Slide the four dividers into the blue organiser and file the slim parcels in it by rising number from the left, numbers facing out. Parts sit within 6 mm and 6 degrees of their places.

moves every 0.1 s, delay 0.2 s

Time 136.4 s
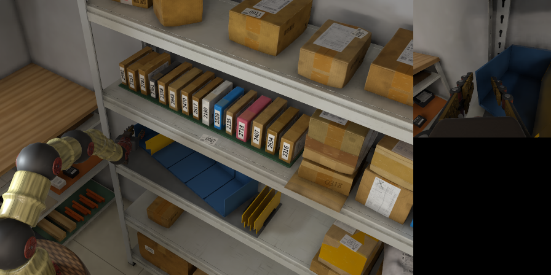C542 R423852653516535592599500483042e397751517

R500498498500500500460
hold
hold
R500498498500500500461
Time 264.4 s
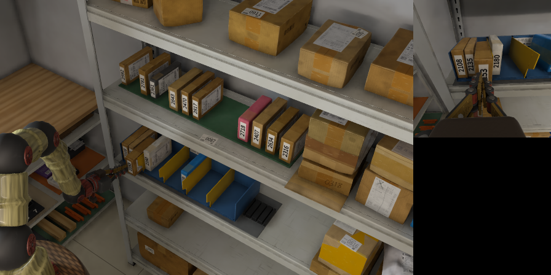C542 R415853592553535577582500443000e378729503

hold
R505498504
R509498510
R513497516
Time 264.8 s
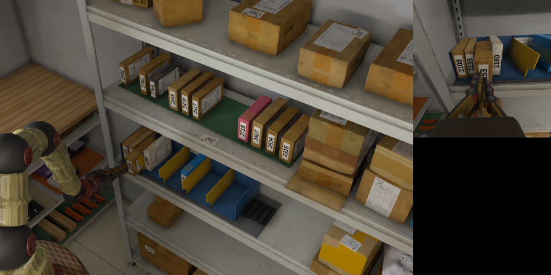C542 R415853592553535577582500443000e378730503

R514497519
R515498520
R513498518
R511497514
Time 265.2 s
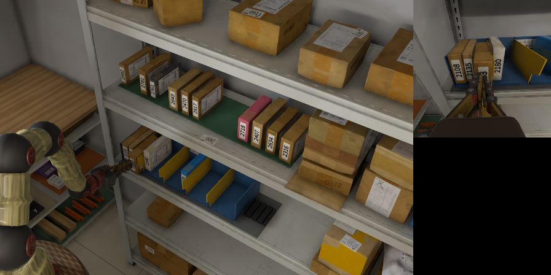C542 R420853599554535577582500443000e382732506

R507497510500499500500
R504497504
R500498498
R494495489
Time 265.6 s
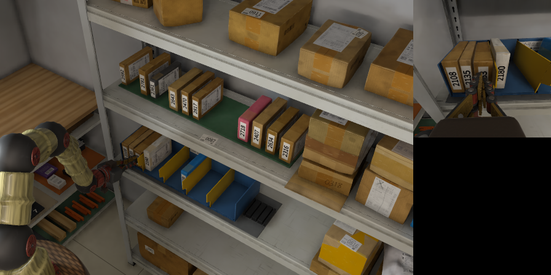C542 R424853605553535577583499444000e384733507

R488493478500500500540
R486487466500500500540
R490482459500501500540
R510476460500501500540
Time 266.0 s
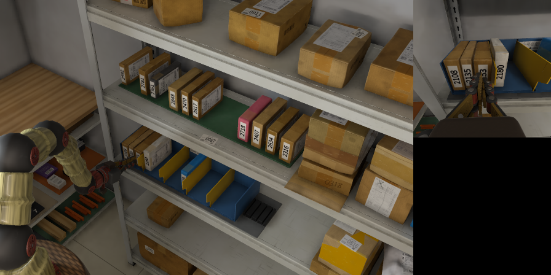C542 R420850597553535577583499444000e382728504

R530472467501501500540
R542470472501500500540
R544470472500500500537e528476477
R542469472500501499500
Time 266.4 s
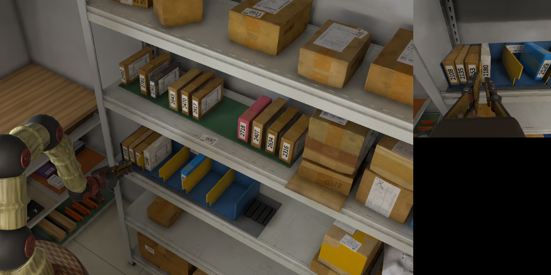C542 R427841584553535577582500443019e388716497

R541468471
R540470471
R541470472
R542469472501501500500
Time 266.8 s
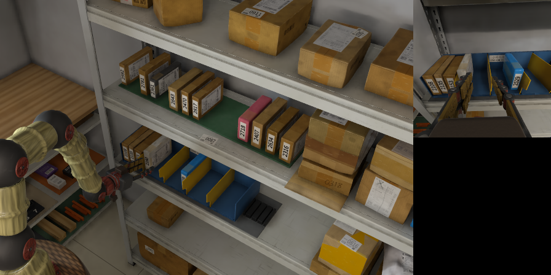C542 R444829572553535577582499443052e399704486

R542469472
R542469472
R541470472
R541470472
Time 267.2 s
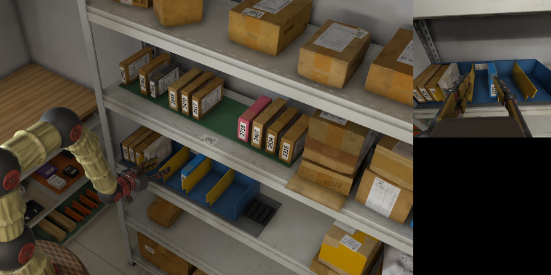C542 R464815559553535577582500443052e409693474

R541470472
R542469472500502500500
R542469472
R541470472
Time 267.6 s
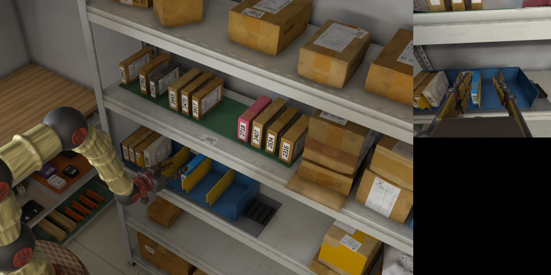C542 R479805549554535577582500443052e415684462

R541470471
R541469471
R541469472
R540470472
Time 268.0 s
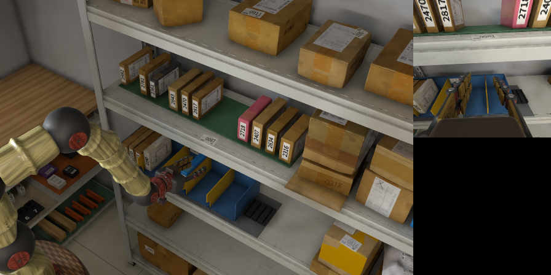C542 R496793538554535576581500442052e420676451

R540470472
R540470472
R540470473
R540469473501501499500
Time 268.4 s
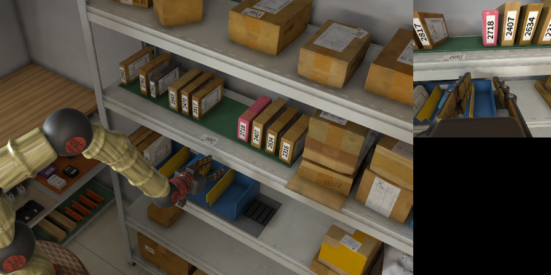C542 R513780526554535576581500442052e424670443

R540468472
R539470472500501500500
R539470473
R541470475
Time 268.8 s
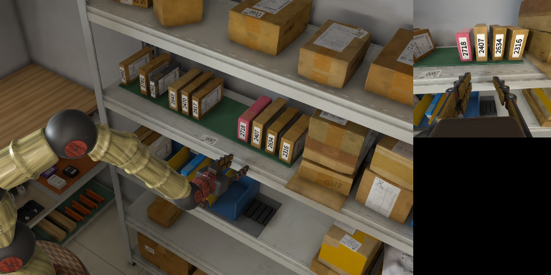C542 R533767513555534576581500441052e428665436

R541471481
R542478499
R539487516
R529495525
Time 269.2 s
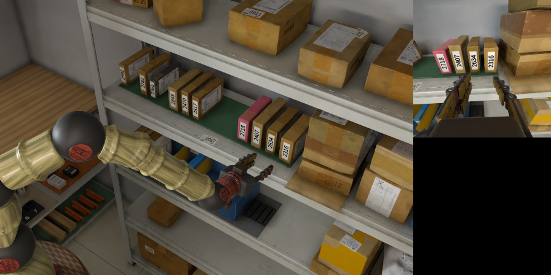C542 R549757505555534576581500441052e436664433

R518498524500501499500
R506498514
hold
hold
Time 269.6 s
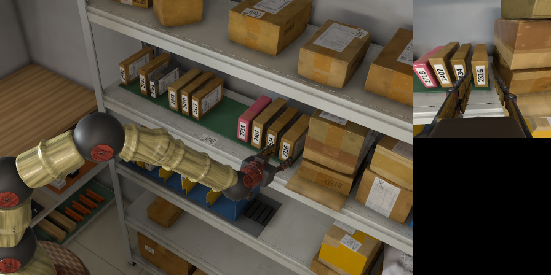C542 R561756514555535576581500441052e442668437

hold
hold
hold
R498499502
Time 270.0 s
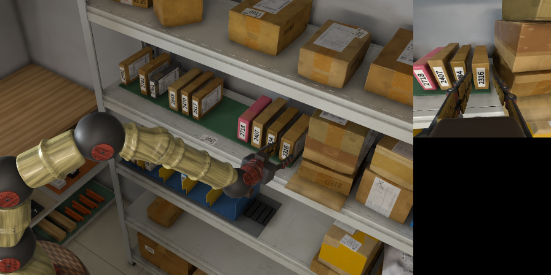C542 R561755514556534576581500441052e442668437

R497499501
hold
hold
R498498500
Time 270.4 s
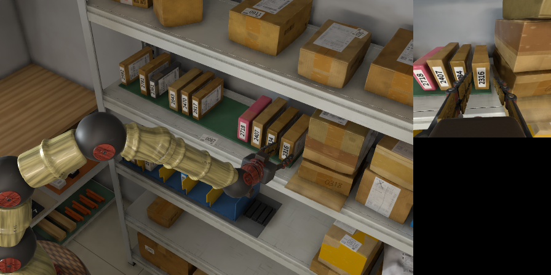C542 R561756515556534576581500441052e442668438

hold
R500499503
R503501508
R507503513
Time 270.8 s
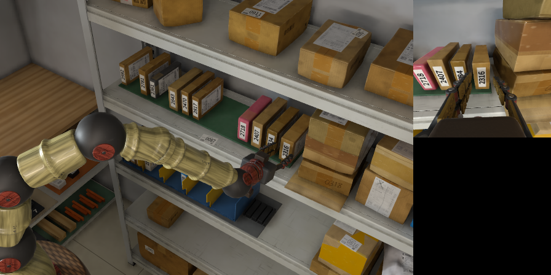C542 R561756515556534576581500441052e442668438

R509504515
R509504515
R508504514
R505502511
